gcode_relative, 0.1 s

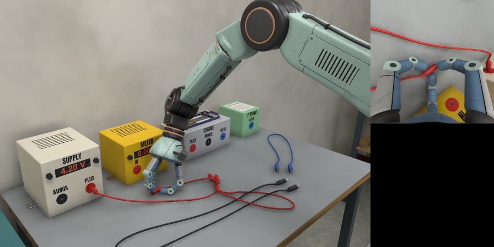R 550 156 7, -12 51 -85, 75 61 26, 23, tips 0 -19 133, 17 10 133, -17 10 133. Base. Camera -104 636 514, 69 -62 -36, -67 -74 0

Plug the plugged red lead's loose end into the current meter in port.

G91 G1 X-0.1 Y-0.2 Z-1.0 A0.0 B0.0 C0.0 S14.5
M100 (thumb) 0.0 1.1 -0.1
M100 (index) -2.3 -1.2 0.1
M100 (middle) 1.5 -0.9 -0.5
